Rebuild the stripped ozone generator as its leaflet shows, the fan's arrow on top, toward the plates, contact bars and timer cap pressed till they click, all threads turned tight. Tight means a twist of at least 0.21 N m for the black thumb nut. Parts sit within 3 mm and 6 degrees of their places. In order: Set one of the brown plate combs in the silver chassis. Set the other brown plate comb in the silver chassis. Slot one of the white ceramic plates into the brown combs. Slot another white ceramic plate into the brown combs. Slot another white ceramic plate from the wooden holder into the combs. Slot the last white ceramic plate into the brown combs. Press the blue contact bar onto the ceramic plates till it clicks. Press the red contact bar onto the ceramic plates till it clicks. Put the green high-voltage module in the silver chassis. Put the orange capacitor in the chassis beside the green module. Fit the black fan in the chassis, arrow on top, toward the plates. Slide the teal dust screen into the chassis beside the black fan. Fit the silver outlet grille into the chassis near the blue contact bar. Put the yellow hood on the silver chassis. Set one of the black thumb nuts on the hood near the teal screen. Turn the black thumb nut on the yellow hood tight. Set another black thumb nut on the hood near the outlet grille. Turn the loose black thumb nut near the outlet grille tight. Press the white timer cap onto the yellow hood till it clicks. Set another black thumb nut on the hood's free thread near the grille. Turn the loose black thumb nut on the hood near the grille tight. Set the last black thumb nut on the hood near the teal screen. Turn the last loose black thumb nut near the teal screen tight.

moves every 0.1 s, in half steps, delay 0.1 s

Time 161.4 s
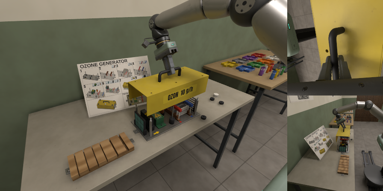C531 R532566404527586457455551573013e569500357

hold
hold
R500504500
R499514498
R499518498
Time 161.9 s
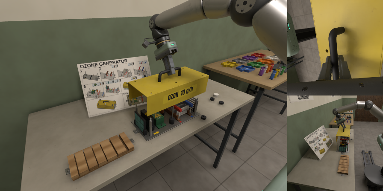C531 R532566404527586457454551573013e569500357

R499516498497500499500
R500508500
hold
hold
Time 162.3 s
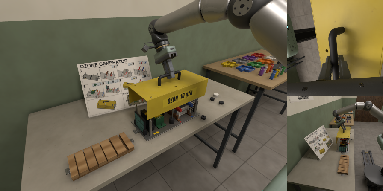C531 R532570403527586456455552573013e569502358

hold
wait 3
R502496499
hold
hold
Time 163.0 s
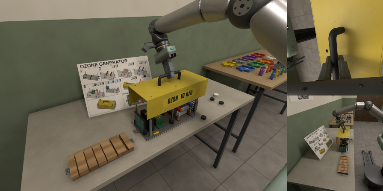C531 R532570403527586456455552573013e569501358

hold
R498508501500502500500
R499522503
R499538503
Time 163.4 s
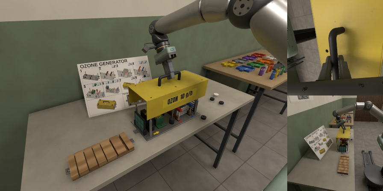C531 R532572403527586456455551573013e569502358

R500552500
R500560500
R500558500
R500552500
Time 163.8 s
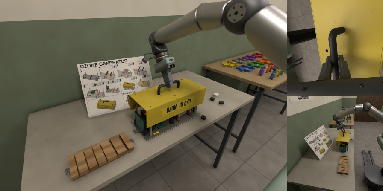C531 R532584404527586456455552573013e567505360

R500542500
R500530500
R500518500
R500510500
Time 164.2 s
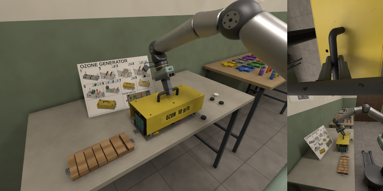C531 R532593404527586456455552573013e566509362

R500508500
R500508500
R500506500
R500502500
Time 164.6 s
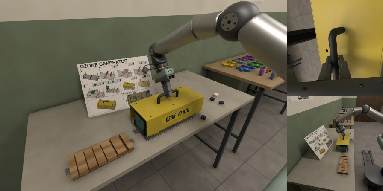C531 R532595403527586456455552573013e566510362

R500500500
hold
hold
R500506500
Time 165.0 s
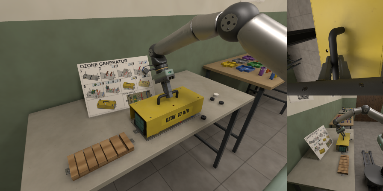C531 R532596403527586456455552573013e566511362

R500514500
R500514500
R500508500
hold
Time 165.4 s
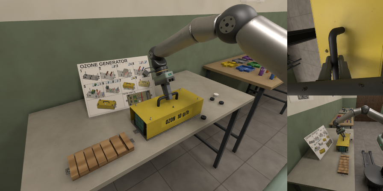C531 R532599403527586456455552573013e565512363

hold
hold
R500500500
hold
hold
R500502500502500499523
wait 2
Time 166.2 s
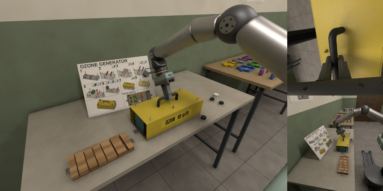C531 R532600403527586456455551573015e565512363

hold
hold
hold
R494486508
R491468516
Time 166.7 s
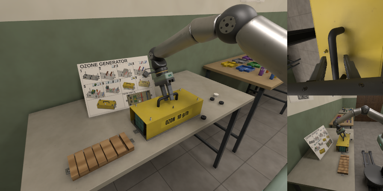C531 R532600404527586457455551573036e565512363

R487452523
R489440525500504500500
R516436518508524504500
R549438509517544507504
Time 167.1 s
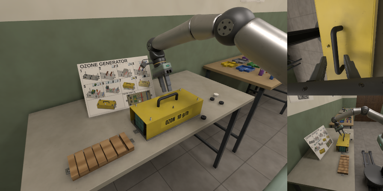C531 R529588408525586456458550575036e565514363

R580466494522558509500
R596502483525566506500e586388448
R606522475528570503500
R611532472529570499505
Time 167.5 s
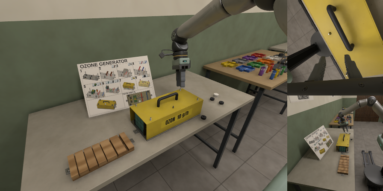C531 R548584407502594467495533594040e580491355

R611542472528568495500
R609550474527566491500
R604564476524560490500
R592580478520554489500
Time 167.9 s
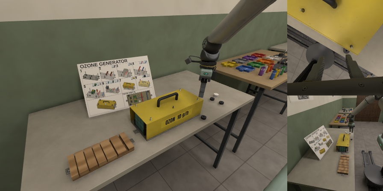C531 R572594401495599489545512588045e591476342

R571594485513542489500
R547600489509528491503
R525582494504514494500
R509552497
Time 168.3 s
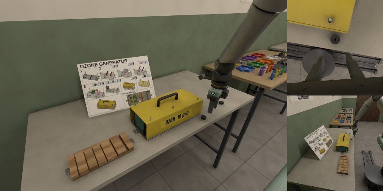C531 R586614397500600499569500573048e590479346

R502524499502500499500
hold
R498500501
hold
